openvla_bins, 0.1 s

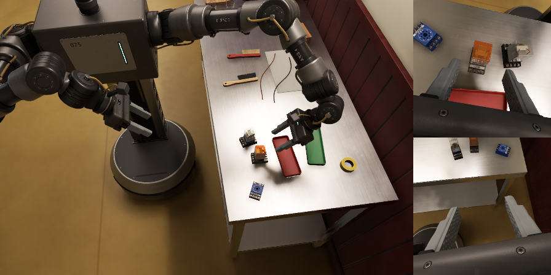R -177 -41 866, 70 38 61, 17 74 -65, 62. L 245 9 1020, -60 46 66, -7 -85 52, 60. Camera 1866, -4 -52 -85

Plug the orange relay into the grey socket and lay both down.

done
